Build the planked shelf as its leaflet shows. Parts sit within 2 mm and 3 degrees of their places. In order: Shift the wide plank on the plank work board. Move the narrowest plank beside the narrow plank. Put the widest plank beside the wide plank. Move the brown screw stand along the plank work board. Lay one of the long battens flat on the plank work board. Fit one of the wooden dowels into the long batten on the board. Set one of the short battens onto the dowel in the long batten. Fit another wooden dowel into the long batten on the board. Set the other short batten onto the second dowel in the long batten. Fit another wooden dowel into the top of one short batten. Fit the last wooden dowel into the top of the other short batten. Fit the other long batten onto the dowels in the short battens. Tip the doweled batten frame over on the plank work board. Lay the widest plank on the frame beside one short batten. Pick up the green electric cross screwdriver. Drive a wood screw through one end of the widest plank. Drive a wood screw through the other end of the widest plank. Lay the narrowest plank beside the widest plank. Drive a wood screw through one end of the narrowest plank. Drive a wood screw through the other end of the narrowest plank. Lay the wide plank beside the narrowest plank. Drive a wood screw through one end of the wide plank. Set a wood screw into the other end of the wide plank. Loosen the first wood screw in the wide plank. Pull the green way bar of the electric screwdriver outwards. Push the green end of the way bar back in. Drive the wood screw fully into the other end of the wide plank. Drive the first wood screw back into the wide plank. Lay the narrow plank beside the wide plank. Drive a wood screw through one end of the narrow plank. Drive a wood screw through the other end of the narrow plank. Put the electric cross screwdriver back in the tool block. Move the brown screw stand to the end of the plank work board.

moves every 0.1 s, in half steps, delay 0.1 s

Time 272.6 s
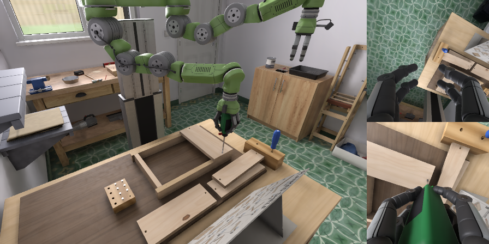C532 R549619430500600499583500445019t519483645i518518646m482517646r482483646e477551459 L627546464500600500449500414042t518529647i518471647m482471646r482528646e562506501

Ri503447456m504448457r504552457
Ri503447456m504448457r504552457
Ri503447456m504448457r504552457
Ri503447456m504448457r504552457
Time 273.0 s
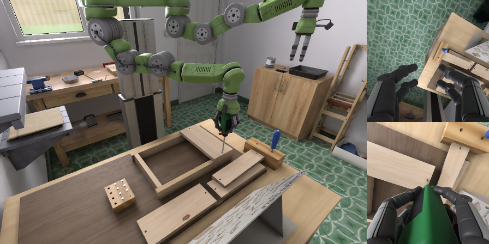C532 R550619430500600499583500445019t519483645i518518646m482517646r482483646e477551459 L627546464500600500449500414042t518529647i518471647m482471646r482528646e562506501

R496504500i503447456m504448457r504552457
R496510500i503447456m504448457r504552457
R494514501i503447456m504448457r504552458
R494520501i504447456m504448457r504552458
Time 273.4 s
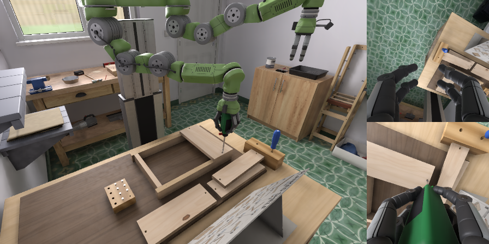C532 R550619430500600499583499445019t519483645i518518646m482517645r482483645e477551459 L627546464500600500449500414042t518529647i518471647m482471646r482528646e562506501

R494526501i504447456m504448457r504552457
R494532501i504447456m504448457r504552458
R492534502t500537476i500448458m500449458
R491536500
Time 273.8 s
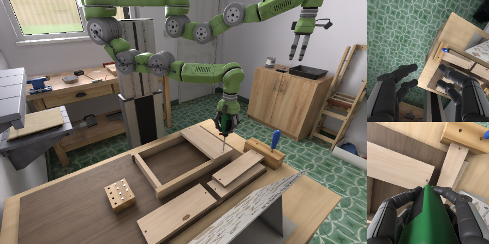C532 R550619430501600499583499445019t519483645i518518645m482517645r482483645e478551458 L627546464500600500449500414042t518529647i518471647m482471646r482528646e562506501

hold
R494536501
R492538502
R492538502
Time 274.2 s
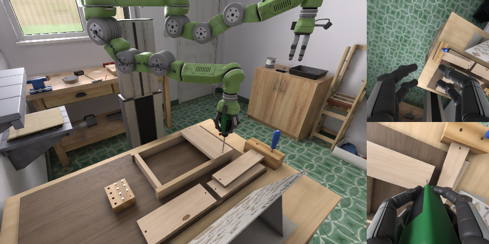C532 R550619430500600499583499445019t520483644i518518645m482516645r482482645e478551458 L626546464500600500449500414042t518529647i518471647m482471646r482528646e563506500

hold
R492538502
hold
R492538502
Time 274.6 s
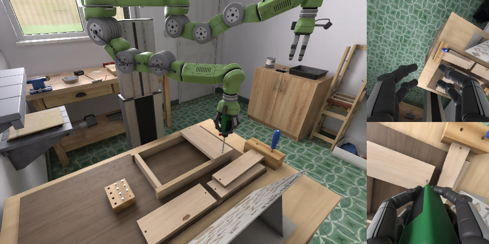C532 R550620430500600499584499445019t520483644i518518645m482516645r482482645e478551458 L626546464500600500449500414042t518529647i518471647m482471646r482528646e563506500

hold
hold
R492538502
hold
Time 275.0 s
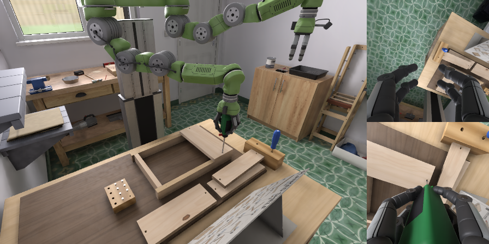C532 R550620430500600499584500445019t520483644i518518645m482516645r482482645e479551458 L626546464500600500449500414042t518529647i518471647m482471646r482528646e563506500

R492538502
hold
hold
hold
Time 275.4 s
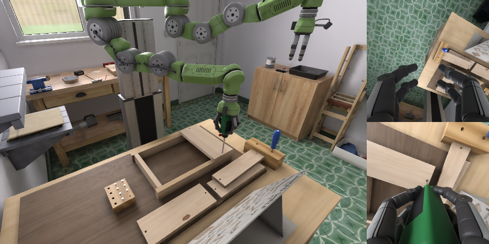C532 R550621430500600499584500445019t520483644i518518645m482516645r482482645e479551458 L626546464500600500449500414042t518529647i518471647m482471646r482528646e563506500

hold
hold
hold
hold
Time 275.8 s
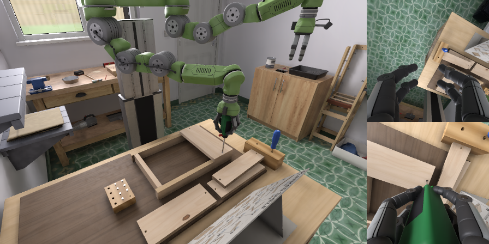C532 R550621430500600499584500446019t520483644i518518645m482516645r482483645e478551458 L627546464500600500449500414042t518529647i518471647m482471646r482528646e563506500

hold
R492534502
R492536502
R492536502
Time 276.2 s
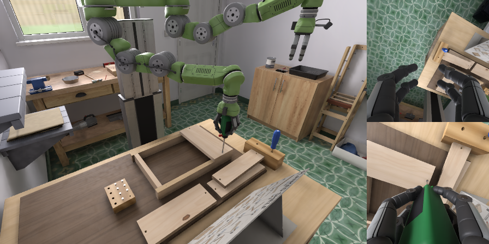C532 R550621430500600499584500446019t520483644i518518645m482516645r482482645e478552458 L627546464500600500449500414042t518529647i518471647m482471646r482528646e562506501

R492536502
R492536502
R492538502
hold
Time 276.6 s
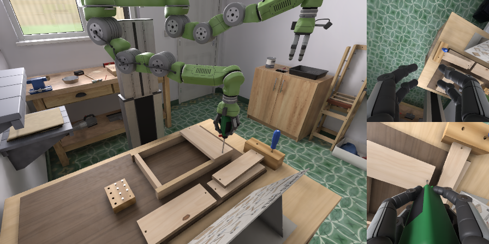C532 R550622430500600499584499446019t520483644i518518645m482516645r482483645e478552458 L626546464500600500449500414042t518529647i518471647m482471646r482528646e563506501

R492538502
hold
R492538502
hold
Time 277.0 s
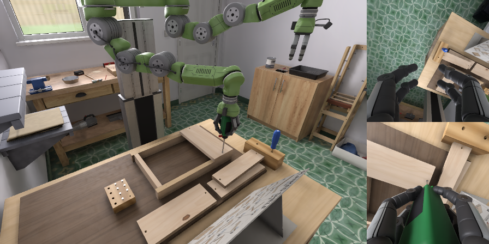C532 R550622430500600499584500446019t520483644i518518645m482516645r482483645e479552458 L626546464500600500449500414042t518529647i518471647m482471646r482528646e563506500

R492538502
hold
hold
hold
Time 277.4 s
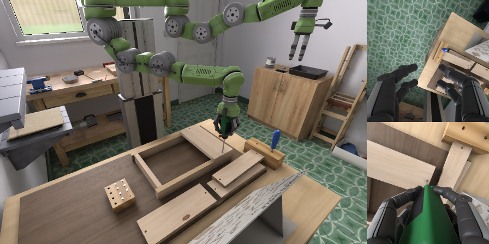C532 R550622430500600499584500446019t520483644i518518645m482516645r482483645e479552458 L626546464500600500449500414042t518529647i518471647m482471646r482528646e563506500

R492538502
hold
hold
hold
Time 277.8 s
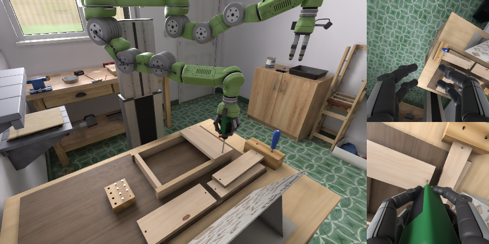C532 R550623430500600499584500446019t520483644i518518645m482516645r482483645e479552458 L626546464500600500449500414042t518529647i518471647m482471646r482528646e563506500

R492536502
R492536502
R492538502
hold
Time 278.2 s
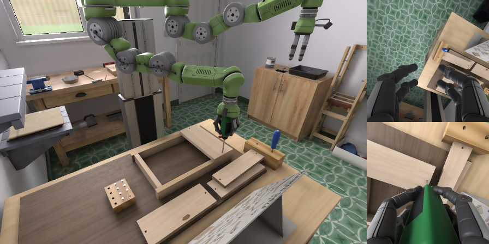C532 R550623430500600499584500446019t520483644i518518645m482516645r482483645e479552458 L627546464500600500449500414042t518529647i518471647m482471646r482528646e563506500

hold
hold
hold
R492536502
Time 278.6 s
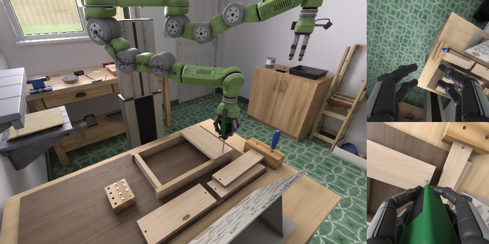C532 R550623430500600499584500446019t520483644i518518645m482516645r482483645e479552458 L626546464500600500449500414042t518529647i518471647m482471646r482528646e563506500

R492536502
R492538502
hold
hold
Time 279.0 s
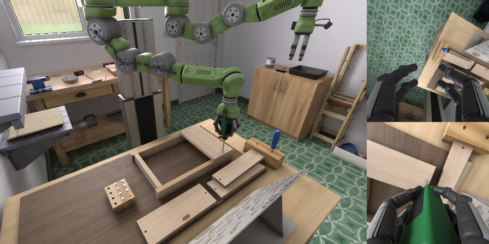C532 R550624430500600499584500446019t520483644i518518645m482516645r482482645e479552458 L626546464500600500449500414042t518529647i518471647m482471646r482528646e563506501

hold
hold
hold
R492538502
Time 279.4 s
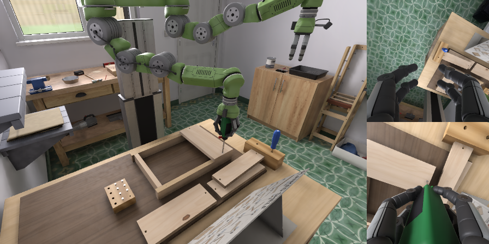C532 R550624430500600499585500447019t520483644i518518645m482516645r482483645e479552458 L626546464500600500449500414042t518529647i518471647m482471646r482528646e563506500

hold
hold
R492536502
hold
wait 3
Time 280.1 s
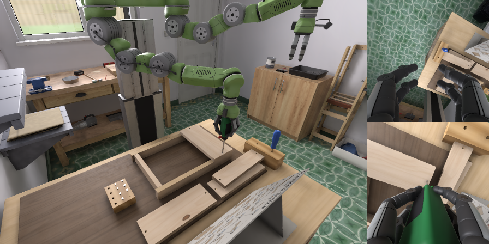C532 R550624430500600499585500447019t520483644i518518645m482516645r482483645e479552458 L626546464500600500449500414042t518529647i518471647m482471646r482528646e563506500

R492518502e490520503
R491498500e486520503
R491476500e489510501
R485458497500508500500e495496499
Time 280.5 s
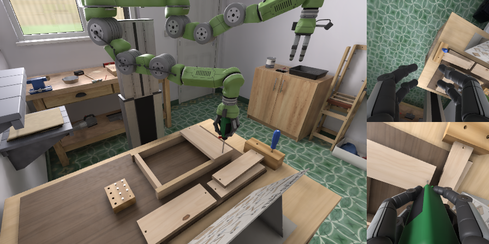C532 R550623430500600499584500446019t520483644i518518645m482517645r482483645e478554458 L627547464500600500449500414042t518529647i518471647m482471646r482528646e563506501

R457462485499514505500
R426482471498520508500
R405496458499522505500
R399496447499520498500
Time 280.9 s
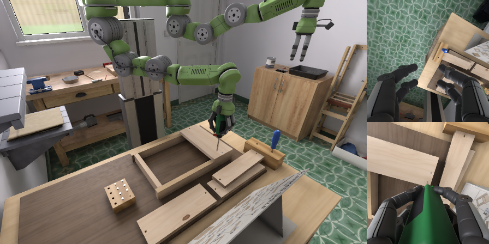C532 R540618425496600498578502437019t520483644i518518646m482517645r482483645e473555458 L627546464500600500449500414042t518529647i518471647m482471646r482528646e562506501

R405498451501516495500
R417502455501512495500
R437502467501508497500
R454500476
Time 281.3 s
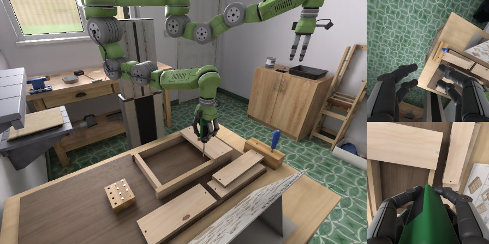C532 R522618416500600499571499430019t520483644i518518646m482517645r482483645e458561457 L627546464500600500449500414042t518529647i518471647m482471646r482528646e562506501

R472498488500502500500
hold
hold
hold
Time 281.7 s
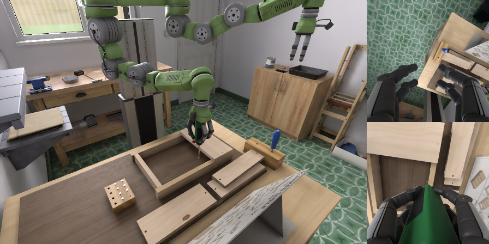C532 R518619414500600499570499429019t520483644i518518646m482517645r482483645e453563457 L627546464500600500449500414042t518529647i518471647m482471646r482528646e562506501

hold
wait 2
R497498499
hold
R496498500
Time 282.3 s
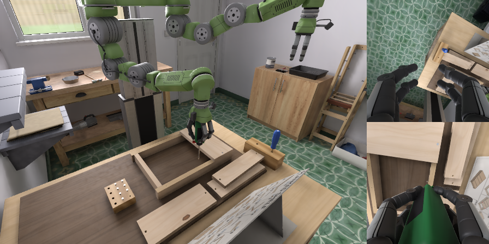C532 R518619413500600499570500429019t520483644i518518646m482517645r482483645e454563457 L627546464500600500449500414042t518529647i518471647m482471646r482528646e562506501

hold
hold
B498497500
B493486500
B487471500
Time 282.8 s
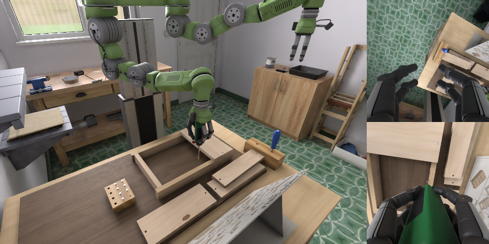C532 R518619413500600499570500429019t520483644i518518646m482517645r482483645e453563457 L627547464500600500449500414042t518529647i518471647m482471646r482528646e562506501

B481458499
B477450498
B476449498
B479453499
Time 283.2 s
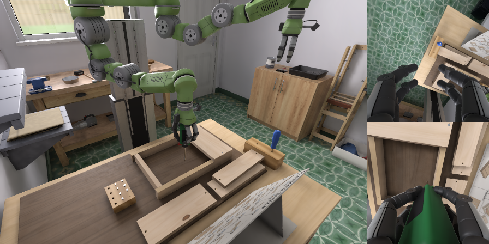C532 R498619410500600499570500428019t520483644i518518646m482517645r482483645e436563454 L608546460500600500449500414042t518529647i518471647m482471646r482528646e545506498

B484465499
B491480500
hold
hold
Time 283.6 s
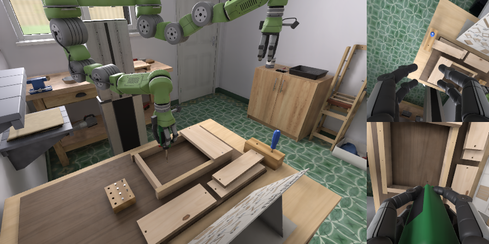C532 R482619407501600500570499428019t520483644i518518646m482517645r482483645e420563451 L590545457501600500449501414042t518529647i518471647m482471646r482528646e529506494

hold
hold
hold
hold
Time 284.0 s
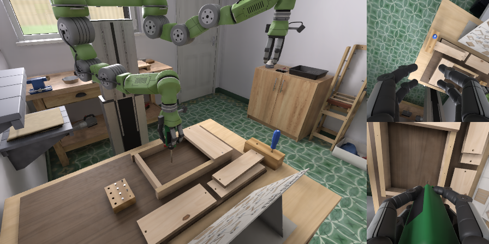C532 R487619408499600499570500428019t520483644i518518646m482517645r482483645e421563451 L597547458499600500449499414042t518529647i518471647m482471646r482528646e530506495

hold
hold
hold
hold
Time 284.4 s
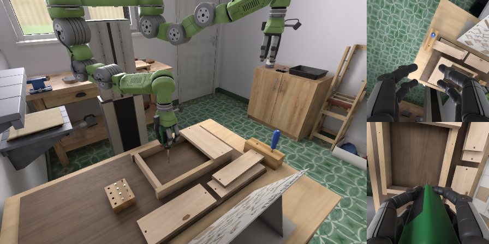C532 R484619407500600499570499428019t520483644i518518646m482517645r482483645e420563451 L593546457500600500449500414042t518529647i518471647m482471646r482528646e529506495

R482500497
R455500489499498498500
R425504478499496498500
R410506471498496497500
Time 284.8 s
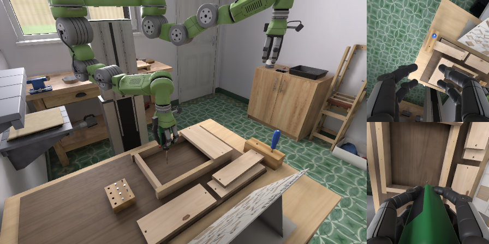C532 R480619406500600499570499429019t520483644i518518646m482517645r482483645e418564451 L595547457500600500449500414042t518529647i518471647m482471646r482528646e530506495

R399512468498494497500
R397512469498492497500
R397512469497488499500
R398508471498482501500
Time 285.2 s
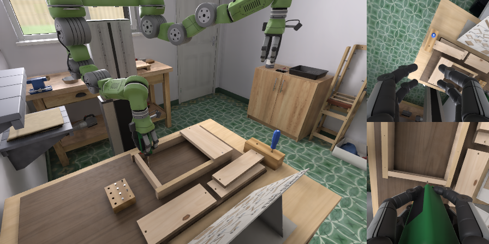C532 R460622399503600498574496432019t520483644i518518646m482517645r482483645e405569454 L594546457500600500449500414042t518529647i518471647m482471646r482528646e529506495

R401502471499480503500
R406494473500480504500e470510501
R420494477503484505500e479508496
R435502482503488505500
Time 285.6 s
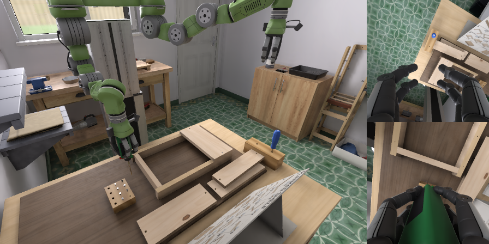C532 R441623393502600498582497443019t520483644i518518646m482516645r482483645e395572457 L594546458500600500449500414042t518529647i518471647m482471646r482528646e530506495

R461514488
R483522494
R496516500
hold
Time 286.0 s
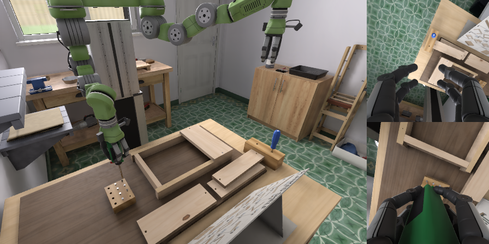C532 R434626391500600499584499446019t520483644i518518646m482517645r482483645e393574457 L594546457500600500449500414042t518529647i518471647m482471646r482528646e530506495

R499498503
R498498501500498500500
hold
R497496502500500500500
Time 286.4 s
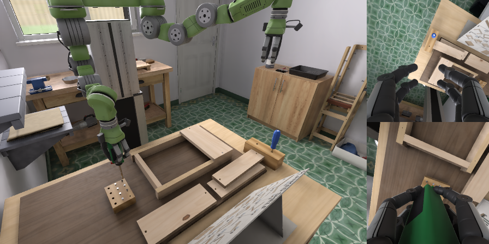C532 R434627391500600499585499447019t520483644i518518646m482517645r482483645e393575457 L594546457500600500449500414042t518529647i518471647m482471646r482528646e530506495

hold
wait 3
R496498500
hold
R496496500
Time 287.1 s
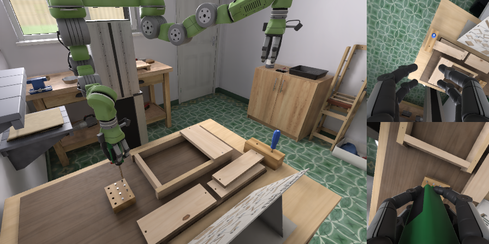C532 R434627391500600499585499447019t520483644i518518646m482516645r482483645e393575457 L594546457500600500449500414042t518529647i518471647m482471646r482528646e530506495

hold
hold
hold
R496502500
R492506498
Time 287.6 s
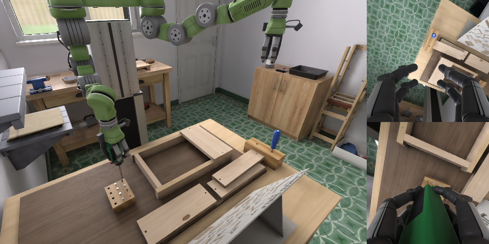C532 R434626391500600499585499447019t520483644i518518646m482517645r482483645e393575457 L594546457500600500449500414042t518529647i518471647m482471646r482528646e530506495

R492510498
R495510499500502500500
R498508501500514500500
R497508502500526500500
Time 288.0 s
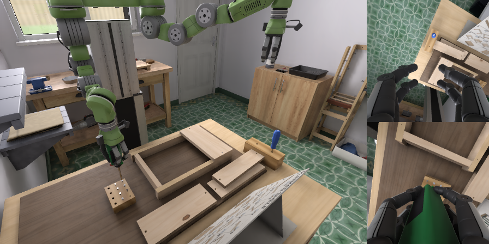C532 R433628390500600499584499445019t520483644i518518645m482516645r482483645e393576457 L594546457500600500449500414042t518529647i518471647m482471646r482528646e530506495

R497510502500532500500
R497510502500532500500
R497508502500522500500
hold
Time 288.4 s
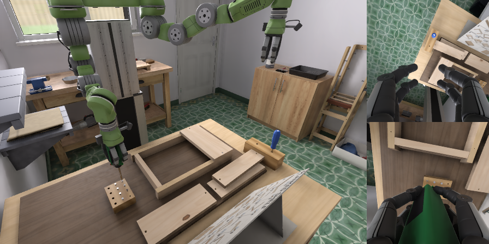C532 R433629390500600499571499429019t520483644i518518645m482516645r482483645e393575456 L594546458500600500449500414042t518529647i518471647m482471646r482528646e530506495

hold
hold
hold
hold
